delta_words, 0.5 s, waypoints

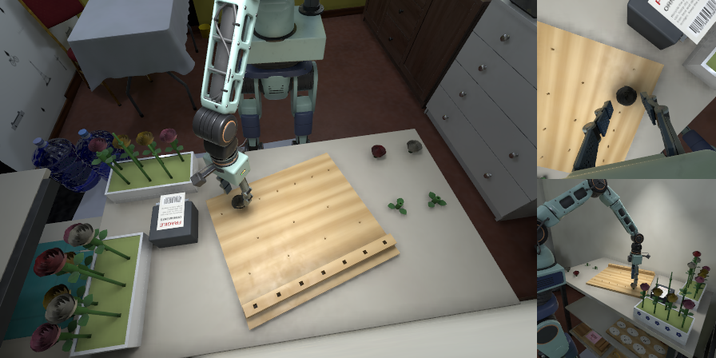R -124 642 354, 0 100 0, -84 0 55, 62. Base. Camera 1524, -4 85 53, 100 5 0

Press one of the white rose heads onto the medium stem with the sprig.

R down 30 near 1 tipaway 0 B500500500
